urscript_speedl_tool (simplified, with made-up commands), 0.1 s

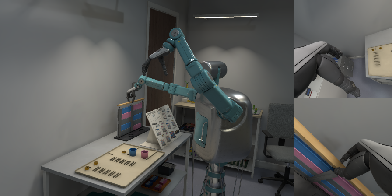R -122 454 2242, 3 100 7, -87 -1 49, 7, tips 18 33 124, 17 64 126, 7 45 62. L 48 125 1383, 0 100 0, 99 0 16, 96, tips 15 12 123, 21 -106 124, 4 -106 125. Base. Camera 750, 1 18 98, 100 -4 0

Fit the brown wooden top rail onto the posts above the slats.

right: speedl(in_tool([0.000, 0.000, 0.000, 0.00, 0.00, 0.00]), a=5)
right: rq_move(255)
right: set_thumb([0.000, 0.000, 0.000])
right: set_index([0.000, 0.000, 0.000])
right: set_middle([0.000, 0.000, 0.000])
left: speedl(in_tool([0.000, 0.000, 0.000, 0.00, 0.00, 0.00]), a=5)
left: rq_move(0)
left: set_thumb([0.000, 0.000, 0.000])
left: set_index([0.000, 0.000, 0.000])
left: set_middle([0.000, 0.000, 0.000])
set_base([0.000, 0.000, 0.00])
